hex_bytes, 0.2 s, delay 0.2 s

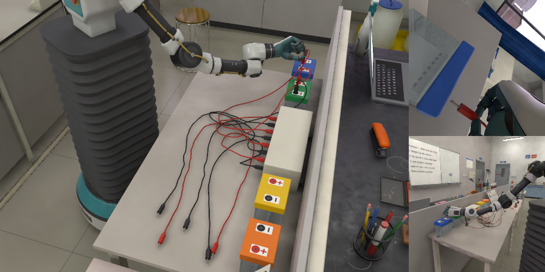R 416 837 1401, 85 1 -53, 52 -11 85, 0, tips 18 36 106, 19 53 107, 7 44 63, -10 42 56, -22 42 52. Base. Camera 1019, 0 67 74, 100 0 0

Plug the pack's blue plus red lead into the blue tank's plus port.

83C7FD8067FB7CD7C6FFC800800800800800800800800800800800800800800800800800800
